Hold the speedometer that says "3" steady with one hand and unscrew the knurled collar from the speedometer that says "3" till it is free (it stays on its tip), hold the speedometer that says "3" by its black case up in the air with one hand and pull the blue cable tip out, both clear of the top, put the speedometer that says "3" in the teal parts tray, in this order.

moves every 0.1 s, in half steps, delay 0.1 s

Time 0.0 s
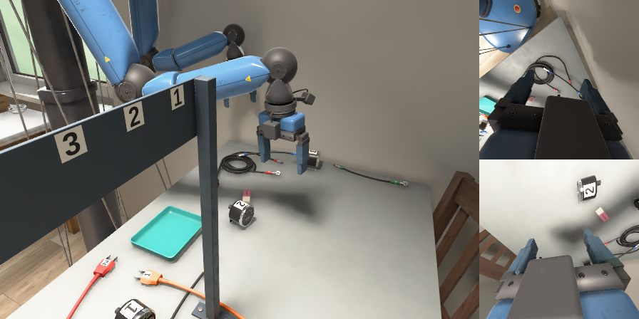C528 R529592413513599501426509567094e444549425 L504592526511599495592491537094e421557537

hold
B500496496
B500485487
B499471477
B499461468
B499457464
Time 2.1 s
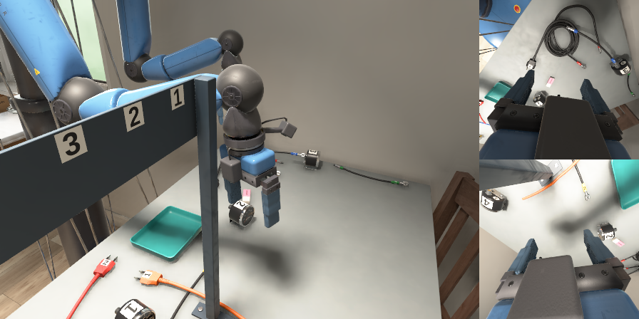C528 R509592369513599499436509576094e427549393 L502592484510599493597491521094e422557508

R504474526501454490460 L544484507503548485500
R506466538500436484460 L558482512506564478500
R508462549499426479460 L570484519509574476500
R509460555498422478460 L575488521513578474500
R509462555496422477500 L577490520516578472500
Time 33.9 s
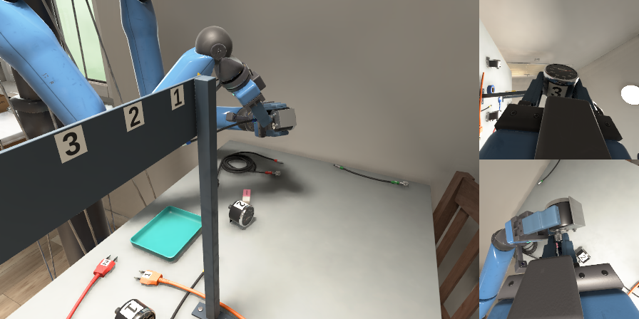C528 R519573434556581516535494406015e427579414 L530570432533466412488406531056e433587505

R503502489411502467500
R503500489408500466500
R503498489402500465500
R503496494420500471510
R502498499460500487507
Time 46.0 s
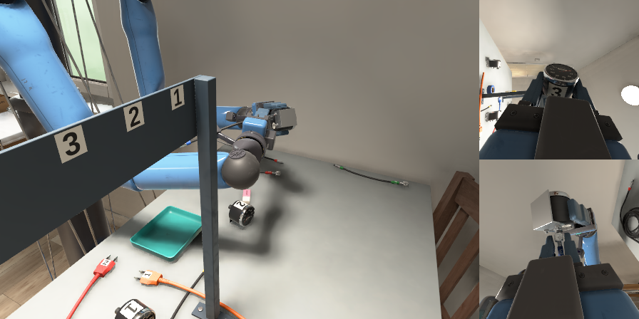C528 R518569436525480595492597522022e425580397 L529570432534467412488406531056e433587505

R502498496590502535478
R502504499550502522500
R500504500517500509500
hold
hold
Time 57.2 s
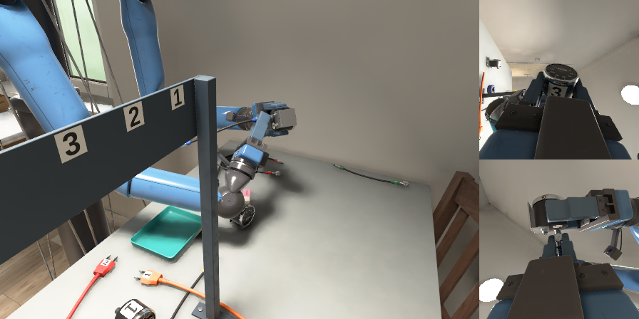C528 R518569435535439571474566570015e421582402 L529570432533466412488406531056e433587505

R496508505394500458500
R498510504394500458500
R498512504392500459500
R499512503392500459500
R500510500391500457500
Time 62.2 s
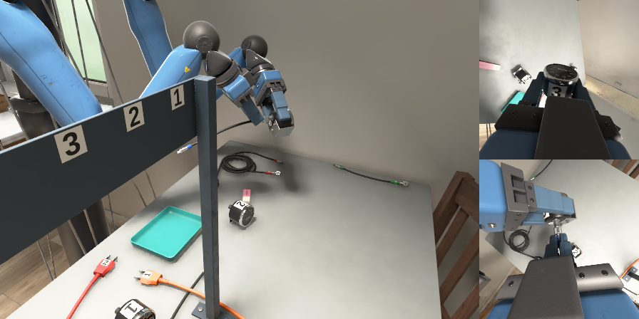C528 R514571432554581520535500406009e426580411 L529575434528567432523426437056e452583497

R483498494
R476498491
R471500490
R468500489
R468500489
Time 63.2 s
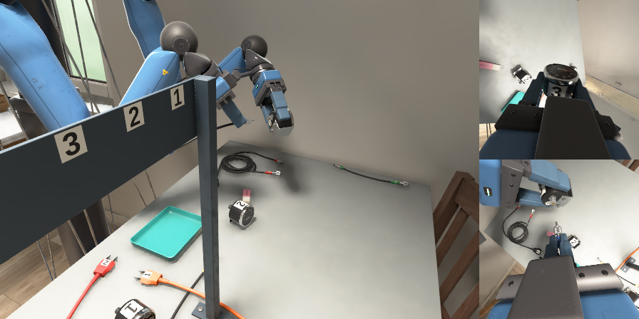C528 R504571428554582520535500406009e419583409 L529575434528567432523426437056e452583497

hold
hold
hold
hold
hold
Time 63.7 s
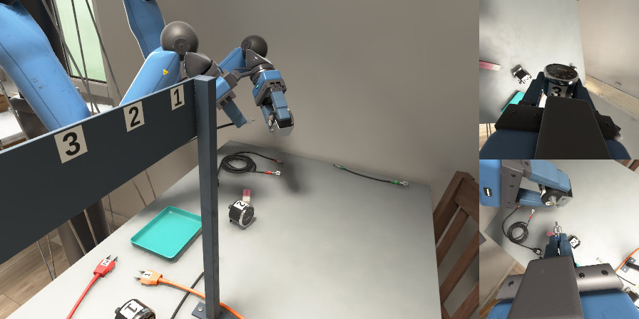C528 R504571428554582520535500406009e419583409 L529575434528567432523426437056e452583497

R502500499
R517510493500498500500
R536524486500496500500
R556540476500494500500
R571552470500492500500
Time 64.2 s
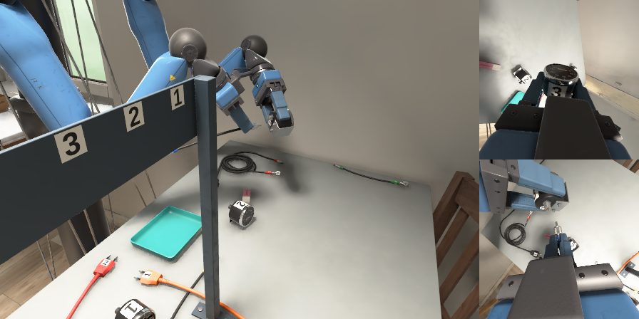C528 R511577425553582522538500407009e421582407 L528575435528567432523426437056e452583497

R579556465500492500500
R580556467499492498500
R580556467499492498500
R577556466498492501500
R576556467498492501500
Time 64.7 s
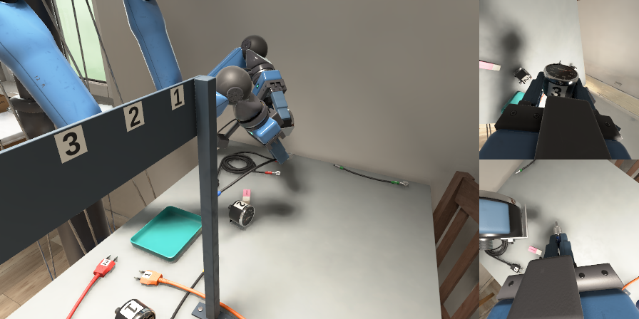C528 R533593416550582526545500411009e431578403 L529575434528567432523426437056e452583497

R572558469499492498500
R556568474
R538580482500498500500
R525588487
R518590492
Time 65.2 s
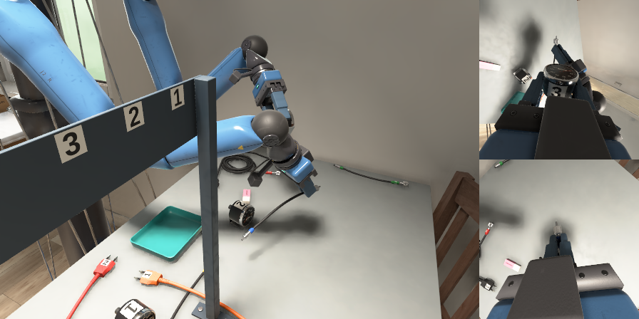C528 R548614410549582528549501413009e439573400 L529575434528567432523426437056e452583497

R515588494
R513584495499500498500
R507570496
R503550498
R500532500
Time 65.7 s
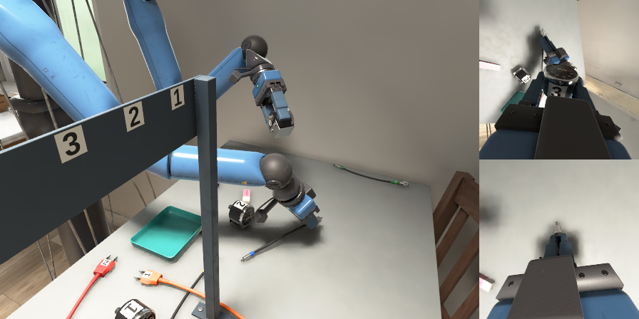C528 R551633408549582528549500413009e443571400 L529575434528567432523426437056e452583497

R498520501500500500523
R498508501
hold
hold
hold
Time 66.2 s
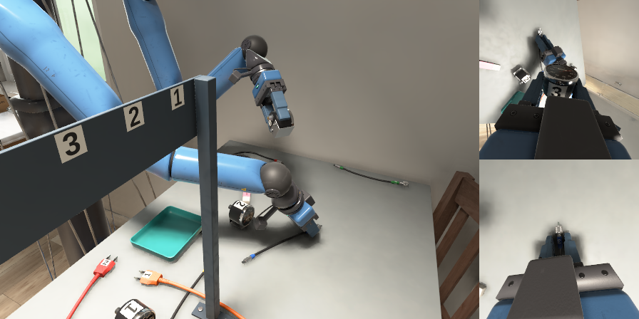C528 R551637408550582528549500413030e444570399 L529575434528567432523426437056e452583497

hold
hold
hold
R500498500
R500482500
R497464499
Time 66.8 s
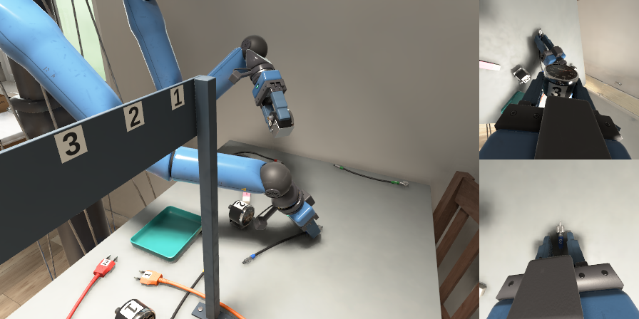C528 R551637408550582528549500413032e444570399 L529575434528567432523426437056e452583497

R486446492500504500500
R474434483500508500500
R456430473499514498500
R440436461499518498500
R431446455499522498500
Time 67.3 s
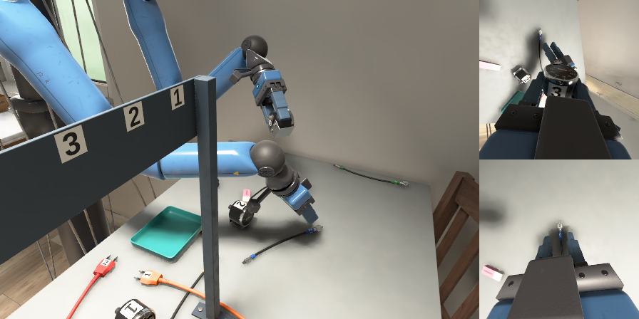C528 R543620404552582524542499409032e431578399 L529575434528567432523426437056e452583497

R428454452499526498500 L496500500
R422470446501530497500 L483506491504506495500
R418484444501536497500 L466516483509512488500
R414492441499540498500 L442526472515518482500
R413494443499540498500 L424534466519524477500
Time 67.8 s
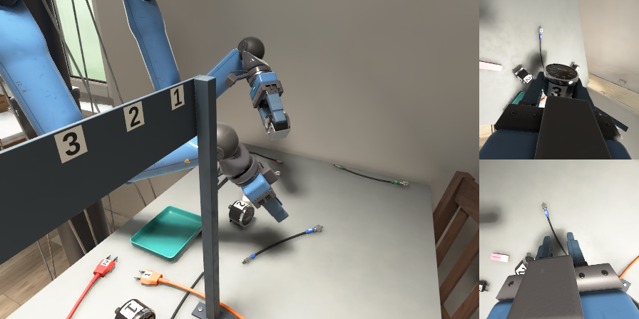C528 R522611389559581507514498401032e409585401 L524578432528569433515428432056e446585498

R412494441499540498500 L419538462522528475500
R412494441498540497500 L418540460522528475500
R413494440498542497500 L418540460522528475500
R413496440499542498500 L419538462522528475500
R412496441499540498500 L421538461521526473500
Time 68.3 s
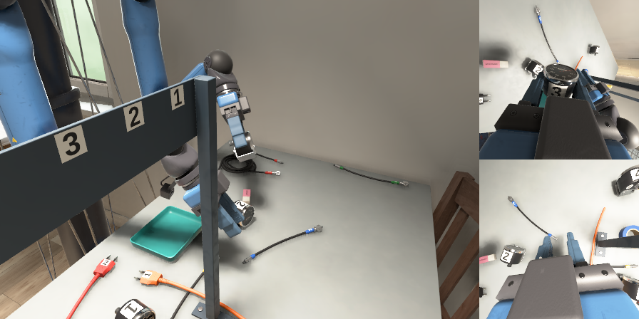C528 R498609373559579484476498403032e388587406 L501589421529576442479445419056e432587502

R410496442498540497500 L421538461522526475500
R410496442498540497500 L423540464524524481500
R410498442499538498500 L427542467522520490500
R409498440499538498500 L431546469522512501500
R410498442498538497500 L434548471522504510500
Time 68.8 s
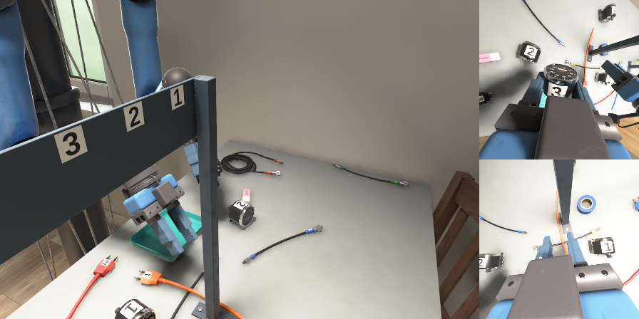C528 R473608358551577463443498418032e373584414 L480601411532582452454469417056e429587503

R410500442498538497500 L436548475523502515500
R414500444499536498500 L440548477524500516500
R430500456499528498500 L452538482518500515500
R456500473499518498500 L467524487512500509500
R481500488498510501500 L483512494
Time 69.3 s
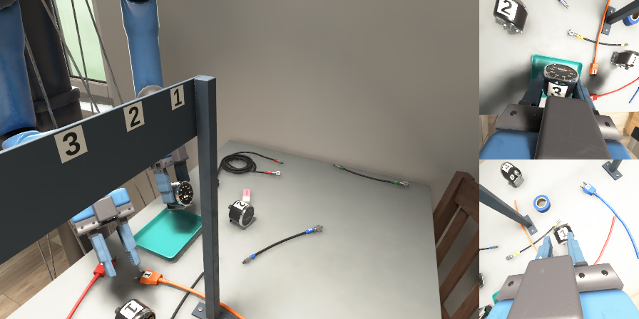C528 R452607345541576449422500438032e368582424 L465613405521592468456480413056e431586496

R494500497 L495502499501500502500
hold
R500500500
L500500500503500501500
L500508500508500502500
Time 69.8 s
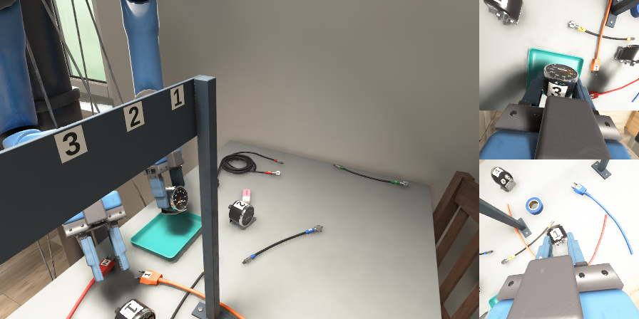C528 R450607343538576447419499441032e368582425 L463614404519594471456482412056e432586494

L502520499515502505500
L503534498524502509500
L503544498533500513500
L502546499536500514500
L502544499534502510500
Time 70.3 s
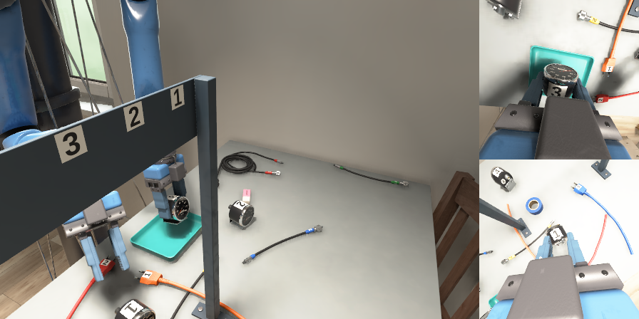C528 R450607343538576447419499441032e368582424 L464623404511599493456498410056e436583481

L500536500526502508500
L499528503515500505500
L499520503506500503500
L499514503504500502520
L500506500
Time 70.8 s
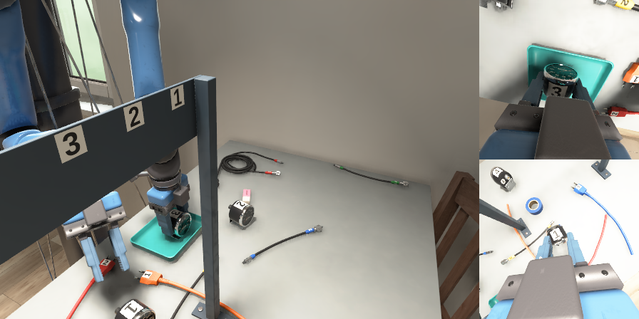C528 R450607343538576447419499441032e368582424 L464632404506599510455512411056e438581475

hold
hold
hold
hold
hold
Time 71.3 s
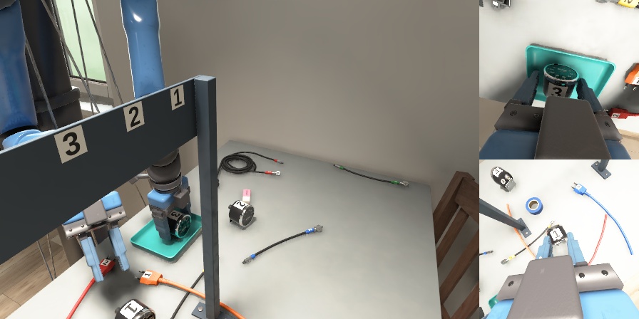C528 R450607343538576447419499441032e368582425 L464633404505599511455512411076e438581474

hold
L498486501491500496500
L499470503480500493505
L499452505468500489500
L495436512456500484500
L491430524450500483500
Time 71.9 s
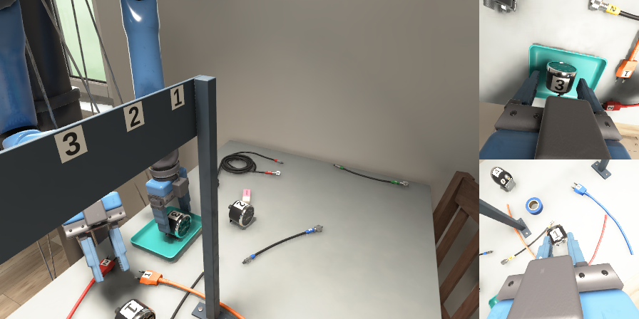C528 R450607343538576447419499441032e368582424 L464626405510599496456501410076e435584482

L489430532449500481500
L487430538450500483500
L487432538453500484500
L491446531461500486500
L493464520473500490500
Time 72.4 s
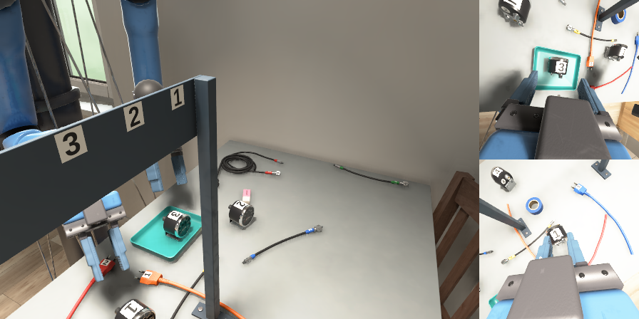C528 R450607343538576447419499441032e368582425 L460606414526582449453465419081e425586518

L496482509486500496500
L498494501
hold
L500500500
hold
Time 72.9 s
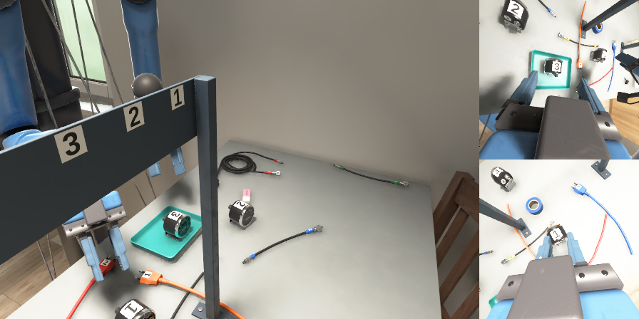C528 R450607343538576447419499441032e368582424 L460602416528577442452459423081e424585522

hold
hold
L500502500
L500502500
hold
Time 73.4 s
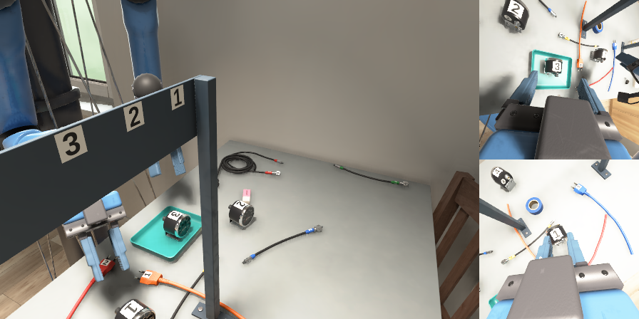C528 R450607343538576447419499441032e368582425 L460602416528577442452459422081e424585523

hold
hold
hold
hold
hold
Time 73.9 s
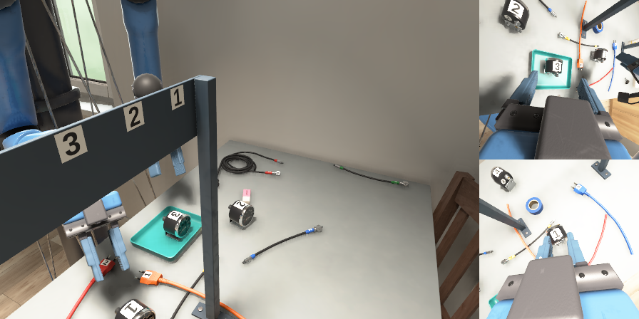C528 R450607343538576447419499441032e368582425 L460602416528577442452459423081e424585523

hold
hold
hold
hold
hold
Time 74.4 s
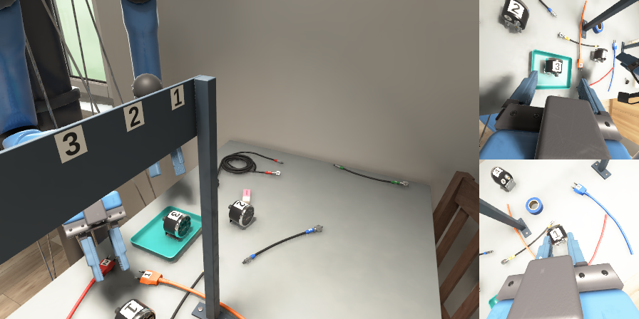C528 R450607343538576447419499441032e368582424 L460602416528577442452459423081e424585523

done
